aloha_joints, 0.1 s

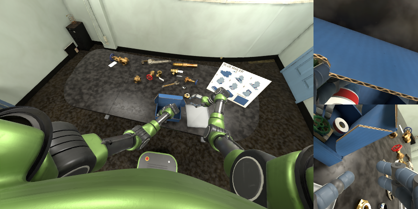R joints 19 27 63 24 -106 -67, 619 -232 924, 30 82 -49, 59 25 77, 30, tips 0 -24 145, 12 23 146, -12 23 147. L joints -36 21 55 -33 -97 -33, 520 -3 771, 26 -1 -97, -21 98 -7, 32, tips 0 25 144, 12 -25 146, -12 -23 146. Torso joints 706. Base. Camera 97 7 1696, 50 6 -86, 13 -99 0
[-0.632, 0.360, 0.965, -0.572, -1.684, -0.584, 0.26, 0.000, 0.025, 0.144, 0.012, -0.025, 0.146, -0.012, -0.023, 0.146, 0.331, 0.465, 1.093, 0.426, -1.858, -1.177, 0.24, 0.000, -0.024, 0.145, 0.012, 0.023, 0.146, -0.012, 0.023, 0.147, 0.706, 0.000, 0.000, 0.000]

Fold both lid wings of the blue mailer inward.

[-0.628, 0.361, 0.937, -0.561, -1.653, -0.574, 0.24, 0.000, 0.023, 0.145, 0.012, -0.023, 0.146, -0.012, -0.023, 0.146, 0.331, 0.481, 1.078, 0.441, -1.887, -1.133, 0.24, 0.000, -0.025, 0.146, 0.012, 0.023, 0.146, -0.012, 0.023, 0.147, 0.705, 0.000, 0.000, 0.000]
